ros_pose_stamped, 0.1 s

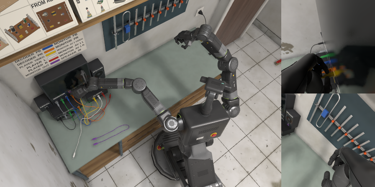R 501 58 529, 0 0 -100, 87 50 0, 8, tips 18 31 106, 18 64 108, 7 43 74, -10 40 66, -22 39 60. L 517 790 186, 46 19 -87, 40 -92 0, 0, tips 14 -36 106, 18 -57 109, 6 -45 62, -10 -43 56, -22 -42 51. Base. Camera -270 606 1604, 41 -17 -89, -27 -96 6
right_pose: {position: {x: 0.5005, y: 0.0580, z: 0.5286}, orientation: {x: 0.501, y: 0.866, z: 0.000, w: 0.000}}
right_gripper: {position: 0.0080}
right_thumb: {thumb_x: 0.0175, thumb_y: 0.0306, thumb_z: 0.1062}
right_index: {index_x: 0.0180, index_y: 0.0638, index_z: 0.1080}
right_middle: {middle_x: 0.0066, middle_y: 0.0433, middle_z: 0.0743}
right_ring: {ring_x: -0.0099, ring_y: 0.0401, ring_z: 0.0664}
right_little: {little_x: -0.0216, little_y: 0.0390, little_z: 0.0599}
left_pose: {position: {x: 0.5170, y: 0.7900, z: 0.1859}, orientation: {x: -0.946, y: -0.196, z: -0.252, w: 0.050}}
left_gripper: {position: 0.0000}
left_thumb: {thumb_x: 0.0138, thumb_y: -0.0357, thumb_z: 0.1055}
left_index: {index_x: 0.0183, index_y: -0.0568, index_z: 0.1090}
left_middle: {middle_x: 0.0063, middle_y: -0.0447, middle_z: 0.0625}
left_ring: {ring_x: -0.0103, ring_y: -0.0425, ring_z: 0.0557}
left_little: {little_x: -0.0221, little_y: -0.0416, little_z: 0.0506}
base: {forward: 0.0000, left: 0.0000, turn_left: 0.000}

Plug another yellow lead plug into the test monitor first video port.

right_pose: {position: {x: 0.5009, y: 0.0580, z: 0.5285}, orientation: {x: 0.501, y: 0.866, z: 0.000, w: 0.000}}
right_gripper: {position: 0.0084}
right_thumb: {thumb_x: 0.0176, thumb_y: 0.0309, thumb_z: 0.1059}
right_index: {index_x: 0.0181, index_y: 0.0639, index_z: 0.1081}
right_middle: {middle_x: 0.0066, middle_y: 0.0433, middle_z: 0.0745}
right_ring: {ring_x: -0.0099, ring_y: 0.0402, ring_z: 0.0665}
right_little: {little_x: -0.0213, little_y: 0.0391, little_z: 0.0595}
left_pose: {position: {x: 0.5189, y: 0.7898, z: 0.1849}, orientation: {x: -0.947, y: -0.195, z: -0.251, w: 0.049}}
left_gripper: {position: 0.0027}
left_thumb: {thumb_x: 0.0139, thumb_y: -0.0340, thumb_z: 0.1054}
left_index: {index_x: 0.0183, index_y: -0.0588, index_z: 0.1090}
left_middle: {middle_x: 0.0063, middle_y: -0.0447, middle_z: 0.0624}
left_ring: {ring_x: -0.0104, ring_y: -0.0427, ring_z: 0.0555}
left_little: {little_x: -0.0218, little_y: -0.0415, little_z: 0.0505}
base: {forward: -0.0001, left: 0.0000, turn_left: 0.000}
